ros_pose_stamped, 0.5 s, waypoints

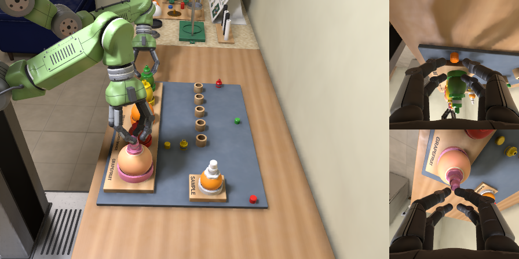R 420 -214 1035, 17 -29 -94, 87 50 0, 5, tips 19 -13 146, 18 8 144, -18 13 146, -18 -11 146. L 397 279 912, 4 -57 -82, 100 8 0, 30, tips 18 23 147, 18 -23 146, -18 -23 147, -18 23 147. Base. Camera 519 -843 1604, 6 76 -65, 100 -3 6
right_pose: {position: {x: 0.4199, y: -0.2143, z: 1.0353}, orientation: {x: 0.493, y: 0.852, z: -0.085, w: 0.151}}
right_gripper: {position: 0.0051}
right_thumb: {thumb_x: 0.0187, thumb_y: -0.0127, thumb_z: 0.1464}
right_index: {index_x: 0.0184, index_y: 0.0084, index_z: 0.1445}
right_middle: {middle_x: -0.0184, middle_y: 0.0127, middle_z: 0.1460}
right_ring: {ring_x: -0.0184, ring_y: -0.0108, ring_z: 0.1462}
left_pose: {position: {x: 0.3973, y: 0.2790, z: 0.9124}, orientation: {x: 0.646, y: 0.702, z: -0.204, w: 0.220}}
left_gripper: {position: 0.0299}
left_thumb: {thumb_x: 0.0185, thumb_y: 0.0229, thumb_z: 0.1468}
left_index: {index_x: 0.0184, index_y: -0.0230, index_z: 0.1463}
left_middle: {middle_x: -0.0184, middle_y: -0.0226, middle_z: 0.1468}
left_ring: {ring_x: -0.0184, ring_y: 0.0228, ring_z: 0.1467}
base: {forward: 0.0000, left: 0.0000, turn_left: 0.000}

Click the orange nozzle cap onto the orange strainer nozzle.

right_pose: {position: {x: 0.4196, y: -0.2146, z: 1.0679}, orientation: {x: 0.493, y: 0.852, z: -0.086, w: 0.152}}
right_gripper: {position: 0.0285}
right_thumb: {thumb_x: 0.0182, thumb_y: -0.0217, thumb_z: 0.1461}
right_index: {index_x: 0.0184, index_y: 0.0223, index_z: 0.1470}
right_middle: {middle_x: -0.0184, middle_y: 0.0221, middle_z: 0.1465}
right_ring: {ring_x: -0.0184, ring_y: -0.0218, ring_z: 0.1465}
left_pose: {position: {x: 0.3987, y: 0.2680, z: 0.8982}, orientation: {x: 0.646, y: 0.702, z: -0.204, w: 0.221}}
left_gripper: {position: 0.0297}
left_thumb: {thumb_x: 0.0185, thumb_y: 0.0225, thumb_z: 0.1468}
left_index: {index_x: 0.0184, index_y: -0.0231, index_z: 0.1463}
left_middle: {middle_x: -0.0184, middle_y: -0.0221, middle_z: 0.1468}
left_ring: {ring_x: -0.0184, ring_y: 0.0224, ring_z: 0.1467}
base: {forward: 0.0001, left: 0.0000, turn_left: 0.000}
